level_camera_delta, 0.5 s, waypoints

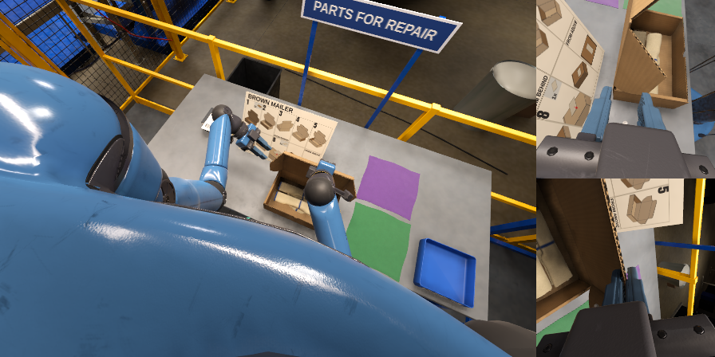R 193 657 324, 28 71 65, 29 -71 65, 7. L -10 748 443, 70 64 -31, -41 0 -91, 36. Base. Camera 962, 0 92 40, 100 0 0

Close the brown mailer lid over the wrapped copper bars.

R499517494519500490501 L500501500 B500500500
